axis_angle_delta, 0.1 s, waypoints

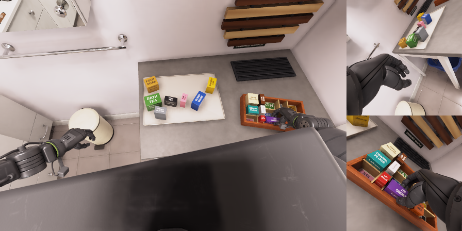R 280 -544 64, 1 1 -100, 94 -34 0, 22, tips 12 22 104, 20 56 105, 5 57 105, -9 36 47, -18 35 42. L 322 283 141, 8 -6 -99, -78 61 -10, 12, tips 13 -26 105, 20 -52 105, 6 -51 105, -9 -34 56, -18 -33 50. Base. Head -12 66. Camera 109 -12 729, 40 -8 -91, -20 -98 0

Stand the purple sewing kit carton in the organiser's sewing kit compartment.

right position: 0.0 0.0 0.1; gripper: 0.8; thumb: 0.0 0.3 -0.1; index: 0.0 -0.2 0.0; middle: 0.0 -0.1 -0.1; ring: 0.0 0.0 0.0; little: 0.1 -0.1 0.1
left position: 0.0 0.0 0.0; gripper: 1.2; thumb: 0.0 0.0 0.0; index: 0.0 0.0 0.0; middle: 0.0 0.0 -0.1; ring: 0.0 0.0 0.0; little: 0.0 0.1 -0.1
base: 0.0 0.0 0.0
head: 0.1 -0.9
